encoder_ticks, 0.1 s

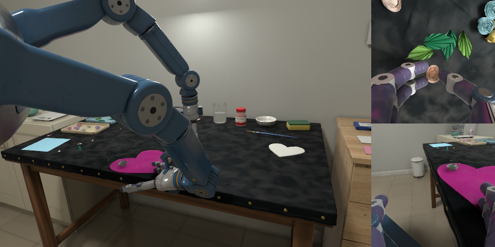R joints 73 -21 42 67 -83 -59, 403 171 21, -58 79 -21, 80 60 2, 126, tips 0 -75 146, 12 74 147, -12 74 147. L joints 113 6 75 -5 -33 -123, 634 276 66, 8 1 -100, 51 86 5, 13, tips 0 16 145, 12 -15 146, -12 -14 146. Torso joints 732. Camera 288 -565 425, 33 89 -30, 93 -36 -5
2883,1804,2525,2809,1104,1380,126,0,-75,146,12,74,147,-12,74,147,3335,2121,2900,1991,1678,651,13,0,16,145,12,-15,146,-12,-14,146,732

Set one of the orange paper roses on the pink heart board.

2879,1804,2518,2805,1105,1395,126,0,-75,146,12,74,147,-12,76,146,3379,2172,3011,1914,1734,777,10,0,14,144,12,-13,146,-12,-13,146,731
